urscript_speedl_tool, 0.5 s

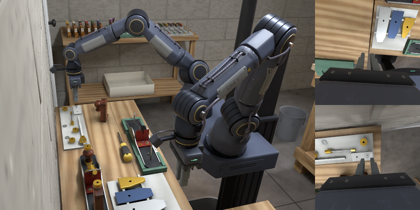R -342 686 1322, 0 100 0, -31 0 95, 17. L 100 581 673, 0 100 0, -30 0 95, 17. Base. Camera 1612, 3 47 88, 100 -6 0

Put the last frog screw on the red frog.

speedl(in_tool([0.000, 0.000, 0.043, 0.00, 0.00, 0.00]), a=5) # right
rq_move(215) # right
speedl(in_tool([0.000, -0.001, 0.000, 0.00, 0.00, 0.00]), a=5) # left
rq_move(216) # left
set_base([0.000, 0.000, 0.000])
